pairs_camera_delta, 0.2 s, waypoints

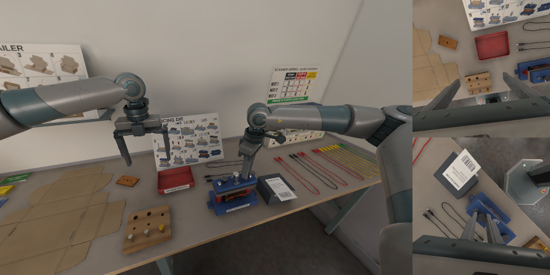R 170 151 582, 0 86 50, -62 39 -68, 26. L -213 81 514, 0 87 50, 97 -12 21, 128. Base. Camera 1375, 0 -86 -50

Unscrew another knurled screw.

R: position x=+0 y=+0 z=-1 rotation rx=-0.1 ry=+24.0 rz=+14.0 grip=+14 | L: position x=+0 y=+0 z=+0 rotation rx=+0.1 ry=+0.0 rz=+0.0 | base forward=+0 left=+0 turn_left=+0.0
